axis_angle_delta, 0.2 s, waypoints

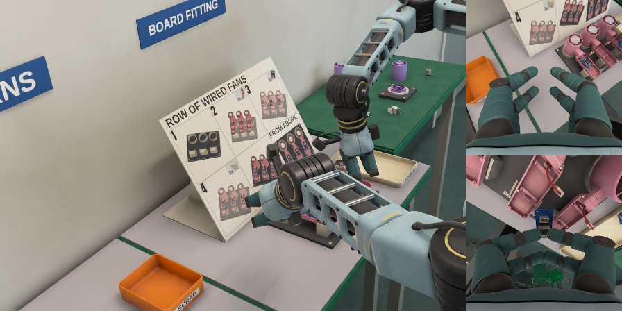R 377 -42 79, -14 -11 -98, 58 -82 1, 6, tips 19 -11 108, 19 11 109, -19 5 107, -19 -6 107. L 451 254 164, 54 -45 -71, -64 -77 0, 18, tips 19 17 131, 19 -17 131, -19 -17 131, -19 17 131. Base. Camera 62 960 752, 47 -72 -50, -86 -51 -8

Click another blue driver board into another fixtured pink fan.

right position: -0.2 2.6 -0.1; rotation: 0.01 -0.02 -1.00 20.0; gripper: 0.0; thumb: 0.0 0.6 -0.4; index: 0.0 -0.9 -0.6; middle: 0.0 -0.7 -0.5; ring: 0.0 0.7 -0.5
left position: 0.0 0.0 0.0; thumb: 0.0 0.0 0.0; index: 0.0 0.0 -0.1; middle: 0.0 0.0 0.0; ring: 0.0 0.0 0.0
base: 0.0 0.0 0.0
